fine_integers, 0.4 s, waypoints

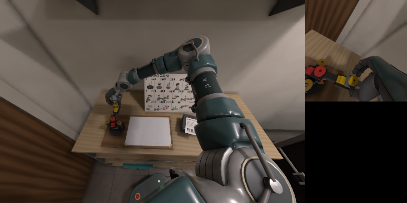R 598 -31 176, 0 0 -100, 67 74 0, 34, tips 13 23 124, 24 72 125, 7 72 126, -10 41 62, -22 40 56. Base. Head -29 50. Camera 122 -41 690, 56 -31 -77, -49 -87 0
59761,-3132,17605,11365,29266,1,3419,1272,2276,12404,2395,7230,12533,693,7161,12580,-1002,4064,6220,-2167,3972,5611,0,0,0,-5070,8714

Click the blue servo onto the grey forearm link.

59645,-3074,21060,11355,29272,1,3437,1456,2243,12458,2348,7103,12529,695,7165,12578,-1004,4070,6506,-2167,3972,5811,3,7,3,-5058,8721
